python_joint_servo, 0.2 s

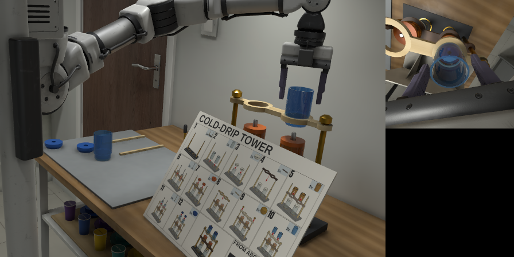R joints -5 111 88 72 70 98 91, 736 -328 336, 0 -1 -100, 34 -94 1, 75. Torso joints 681. Base. Camera -218 -710 548, 77 56 -30, 60 -79 8
arm.servo_j([-0.081, 1.943, 1.533, 1.248, 1.223, 1.712, 1.591])
arm.gripper.move(0.075)
torso.move(0.681)
base.move(0.000, 0.000, 0.000)

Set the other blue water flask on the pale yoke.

arm.servo_j([-0.074, 1.959, 1.523, 1.225, 1.213, 1.733, 1.600])
